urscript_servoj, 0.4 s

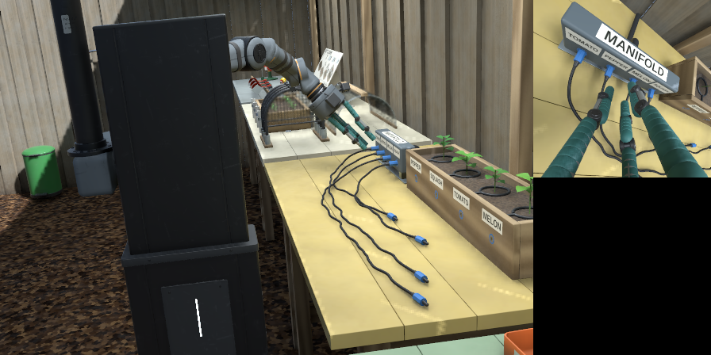R joints -9 53 80 38 147 -60 20, 531 -512 99, -19 -63 -75, -26 -71 66, 30. Torso joints 791. Base. Camera -1218 -91 526, 96 -6 -28, -9 -99 -9
servoj([-0.1632, 0.9189, 1.4042, 0.6662, 2.5728, -1.0543, 0.3562])
rq_move(194)
set_torso([0.791])
set_base([0.000, 0.000, 0.0000])

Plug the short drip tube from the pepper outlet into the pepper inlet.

servoj([-0.2789, 1.1632, 1.3139, 0.8079, 2.6681, -1.1295, 0.4683])
set_base([0.000, 0.000, -0.0001])
